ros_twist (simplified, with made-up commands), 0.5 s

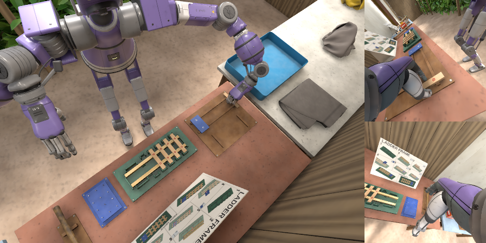R 432 -219 1182, 0 0 -100, 100 0 0, 96, tips 15 -12 123, 21 106 124, 4 106 125, -13 107 122. L 365 502 823, 0 0 -100, -27 96 0, 15, tips 15 -26 125, 15 -68 126, 6 -43 74, -10 -40 66. Base. Camera 754 -46 1770, -36 24 -90, 41 91 8

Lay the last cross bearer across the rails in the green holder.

right_twist: {linear: {x: 0.000, y: 0.000, z: 0.000}, angular: {x: 0.00, y: 0.00, z: 0.00}}
right_gripper: {position: 0.096}
right_thumb: {thumb_x: 0.000, thumb_y: 0.000, thumb_z: 0.000}
right_index: {index_x: 0.000, index_y: 0.000, index_z: 0.000}
right_middle: {middle_x: 0.000, middle_y: 0.000, middle_z: 0.000}
right_ring: {ring_x: 0.000, ring_y: 0.000, ring_z: 0.000}
left_twist: {linear: {x: 0.000, y: 0.000, z: -0.001}, angular: {x: 0.01, y: 0.00, z: 0.00}}
left_gripper: {position: 0.005}
left_thumb: {thumb_x: 0.000, thumb_y: -0.012, thumb_z: 0.000}
left_index: {index_x: 0.001, index_y: 0.017, index_z: 0.000}
left_middle: {middle_x: 0.000, middle_y: 0.000, middle_z: 0.000}
left_ring: {ring_x: 0.000, ring_y: 0.000, ring_z: 0.000}
cmd_vel: {linear: {x: 0.000, y: 0.000}, angular: {z: 0.000}}
